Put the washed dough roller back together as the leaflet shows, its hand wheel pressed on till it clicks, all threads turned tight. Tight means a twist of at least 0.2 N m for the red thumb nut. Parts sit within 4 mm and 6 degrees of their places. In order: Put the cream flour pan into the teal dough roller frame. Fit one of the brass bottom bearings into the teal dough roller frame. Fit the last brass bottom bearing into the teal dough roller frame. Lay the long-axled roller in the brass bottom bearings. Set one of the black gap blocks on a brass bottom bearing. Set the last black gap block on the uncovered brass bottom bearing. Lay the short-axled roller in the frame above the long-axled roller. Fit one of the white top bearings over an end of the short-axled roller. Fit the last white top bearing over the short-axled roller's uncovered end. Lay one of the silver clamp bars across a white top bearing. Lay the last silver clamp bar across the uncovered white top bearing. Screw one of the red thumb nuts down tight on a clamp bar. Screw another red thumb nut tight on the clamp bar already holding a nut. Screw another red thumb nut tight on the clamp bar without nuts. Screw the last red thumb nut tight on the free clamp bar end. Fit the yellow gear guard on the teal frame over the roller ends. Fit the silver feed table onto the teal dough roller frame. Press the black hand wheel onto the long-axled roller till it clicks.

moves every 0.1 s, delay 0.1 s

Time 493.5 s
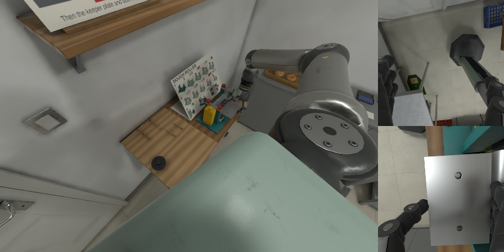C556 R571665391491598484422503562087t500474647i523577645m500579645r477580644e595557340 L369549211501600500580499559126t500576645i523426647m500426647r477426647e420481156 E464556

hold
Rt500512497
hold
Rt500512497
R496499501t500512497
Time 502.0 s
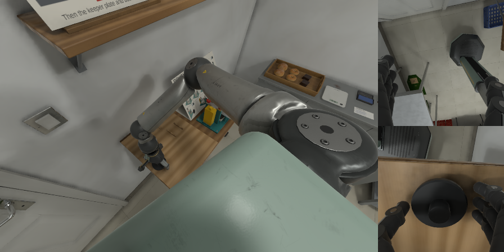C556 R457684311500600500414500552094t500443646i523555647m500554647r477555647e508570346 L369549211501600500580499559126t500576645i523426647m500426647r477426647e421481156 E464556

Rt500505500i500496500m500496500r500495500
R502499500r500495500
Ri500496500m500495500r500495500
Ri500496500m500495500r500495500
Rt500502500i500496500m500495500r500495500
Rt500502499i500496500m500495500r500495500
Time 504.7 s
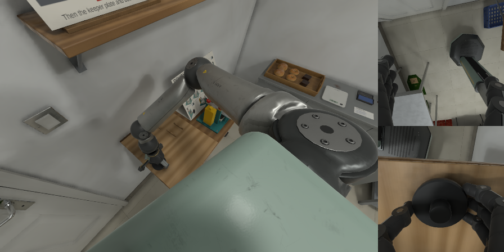C556 R458684311500600500414500552073t500454644i523538647m500544647r477537647e508570346 L369549211501600500580499559126t500576645i523426647m500426647r477426647e421481156 E464556

R511468508499500501500
R517463512493503508500e546471522
R523464515487505515500e577475525
R527464518485506519500e598484518
R530461520485506519500e603489505
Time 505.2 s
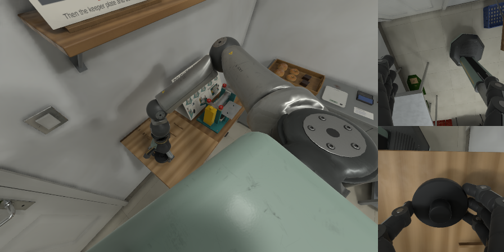C556 R467665318481597486419493558073t500454644i523538647m500544647r477537647e540558356 L369548211501600500581499559126t500576645i523426647m500426647r477426647e422481156 E464556

R530460521484506518500e601490492
R529460521484505518500e592491481
R528461520484505518500e579494475
R527462520484505517500
R528463521483504516500
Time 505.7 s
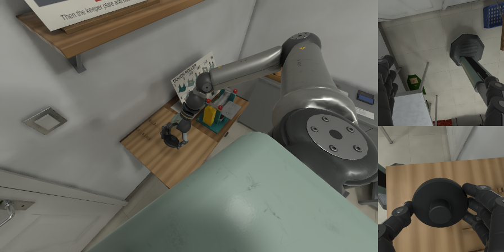C557 R480646328452580465428486568073t500454644i523538647m500544647r477537647e580554349 L369549211501600500580499559126t500576645i523426647m500426647r477426647e420481156 E464556

R527466520484504515500
R519477514489502510500
R509490506495501504500
R500498500
R498500498499500500500
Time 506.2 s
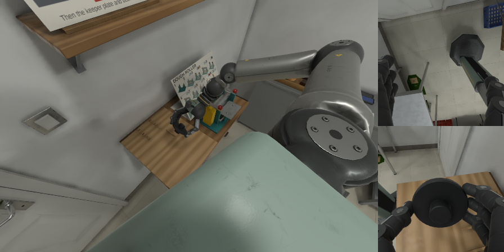C557 R489633335437562454434487574073t500454644i523538647m500544647r477537647e599554337 L369549211501600500580499559126t500576645i523426647m500426647r477426647e420481156 E464556

hold
hold
B500498501
B500492502
B499485504
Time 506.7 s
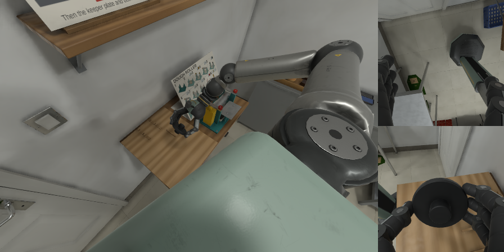C556 R489633335437562454434487574073t500454644i523538647m500544647r477537647e599554337 L369549211501600500580499559126t500576645i523426647m500426647r477426647e421481156 E464556

B499478506
B499472508
B499465509
B499459510
B498454512
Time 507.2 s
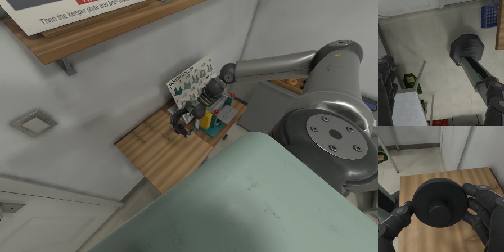C556 R489633335437562454434487574073t500454644i523538647m500544647r477537647e600554338 L369549211501600500580499559126t500576645i523426647m500426647r477426647e421481157 E464556

B498449514
B499445515
B499441516
B498438517
B498435517
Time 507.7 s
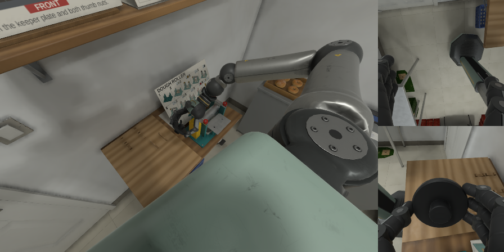C556 R489633335437562454434487574073t500454644i523538647m500544647r477537647e599554338 L369549211501600500580499559126t500576645i523426647m500426647r477426647e421481157 E464556

B498434517
B498432518
R501499499 B498432519
B498434518
B498434518
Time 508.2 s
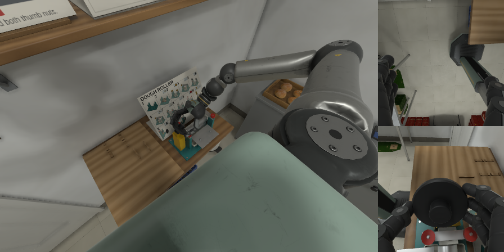C556 R489633335437562454434487574073t500454644i523538647m500544647r477537647e596554334 L369549211501600500580499559126t500576645i523426647m500426647r477426647e416481155 E464556

B499437517
B499439516
B498442515
B498447514
B499451513
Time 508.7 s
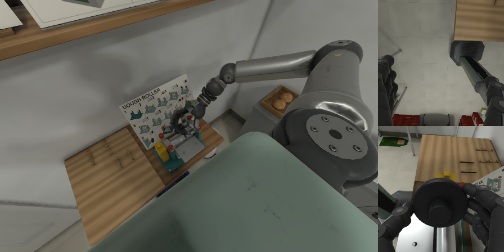C557 R489633335437562454434487574073t500454644i523538647m500544647r477537647e597554335 L369549211501600499580500559126t500576645i523426647m500426647r477426647e417481155 E464556

B499457512
B498462511
B498468508
B499474506
B500481505
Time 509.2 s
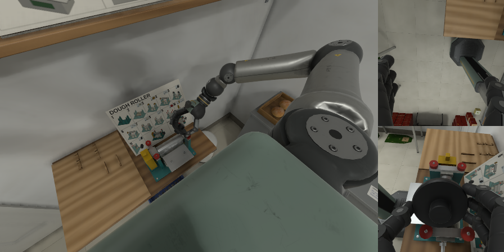C557 R489633335437562454434487574073t500454644i523538647m500544647r477537647e597554336 L369549211501600499580500559126t500576645i523426647m500426647r477426647e418481155 E464556

B500488504
hold
hold
hold
hold
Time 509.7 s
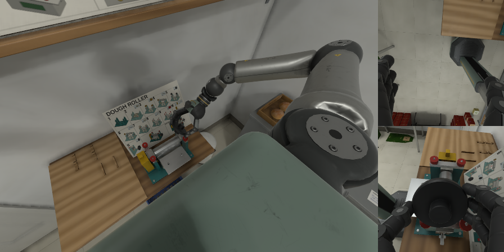C557 R489633335437562454434487574073t500454644i523538647m500544647r477537647e599554337 L369549211501600499580499559126t500576645i523426647m500426647r477426647e420481156 E464556

hold
hold
hold
hold
hold
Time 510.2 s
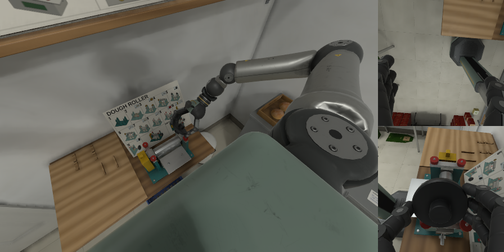C557 R489633335437562454434487574073t500454644i523538647m500544647r477537647e599554337 L369549211501600500580499559126t500576645i523426647m500426647r477426647e420481156 E464556

hold
R508506506495501505500
R517514515489502510500
R521518519487502511500
R521518519487502512500
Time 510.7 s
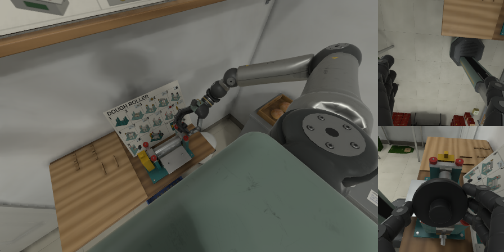C556 R495638341429548448437490577073t500454644i523538647m500544647r477537647e599557337 L369549211501600500580499559126t500576645i523426647m500426647r477426647e420481156 E464556

R520517518487502512500
R519517517488502511500
R517516516488502511500
R516517515487502511500
R514517512487501511500
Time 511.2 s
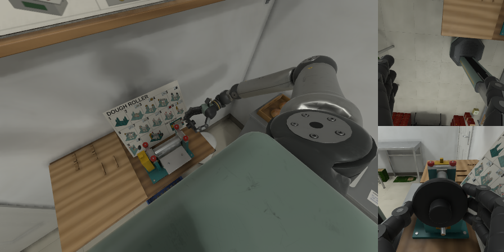C557 R503646349421521443440495580073t500454644i523538647m500544647r477537647e594565339 L369549211501600500580499559126t500576645i523426647m500426647r477426647e420481156 E464556

R513518510488500511500
R513526509492500507500
R512536509495501504500
R505541506
R498542499
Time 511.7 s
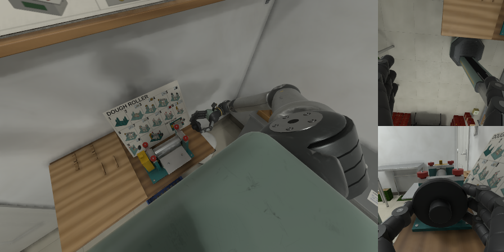C557 R510661355419500441441500581073t500454644i523538647m500544647r477537647e584589337 L369549211501600500580499559126t500576645i523426647m500426647r477426647e420481156 E464556

R489532492
R483517488
R487507491
hold
hold
